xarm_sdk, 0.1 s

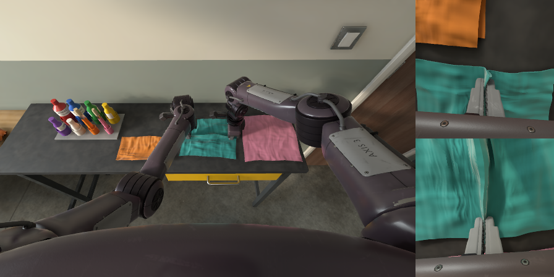R 583 -109 863, 0 -1 -100, 100 -4 0, 2. L 589 90 863, 0 0 -100, 100 -4 0, 3. Base. Head 0 57. Camera 126 0 1568, 54 0 -84, 0 -100 0
right.set_servo_cartesian([583.1, -109.2, 863.4, 179.9, 0.3, 87.6])
right.set_gripper_position(19)
left.set_servo_cartesian([588.7, 89.8, 863.5, 179.7, 0.0, 87.8])
left.set_gripper_position(20)
base.move(0.0, 0.0, 0.0)
head.move(0.0, 57.4)

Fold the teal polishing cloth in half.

right.set_servo_cartesian([582.3, -109.2, 861.2, 180.0, 0.2, 87.6])
right.set_gripper_position(32)
left.set_servo_cartesian([588.3, 90.5, 860.4, 179.9, 0.1, 87.7])
left.set_gripper_position(34)
base.move(-0.1, 0.2, 0.0)
head.move(0.1, 57.4)
